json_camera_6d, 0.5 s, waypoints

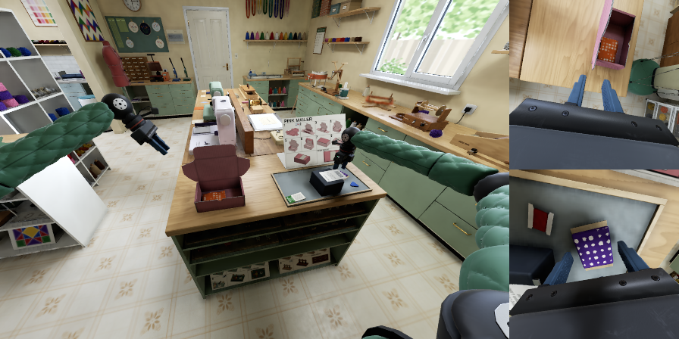R 480 1 966, 0 80 59, 81 -35 47, 82. L -376 -83 712, 49 66 57, 19 56 -81, 30. Base. Head -14 36. Camera 620, 0 -80 -60
{"right": {"position": [0.480, 0.001, 0.966], "rotation": [-0.581, -0.482, 0.656, 0.814, -0.348, 0.465], "gripper": 0.082}, "left": {"position": [-0.376, -0.083, 0.712], "rotation": [0.848, -0.508, -0.151, 0.190, 0.558, -0.808], "gripper": 0.030}, "base": [0.000, 0.000, 0.000], "head": [-0.245, 0.630]}

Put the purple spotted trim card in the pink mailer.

{"right": {"position": [0.481, 0.020, 0.979], "rotation": [-0.581, -0.485, 0.654, 0.814, -0.348, 0.465], "gripper": 0.089}, "left": {"position": [-0.377, -0.083, 0.712], "rotation": [0.847, -0.509, -0.152, 0.190, 0.558, -0.807], "gripper": 0.030}, "base": [0.000, 0.000, 0.000], "head": [-0.246, 0.627]}
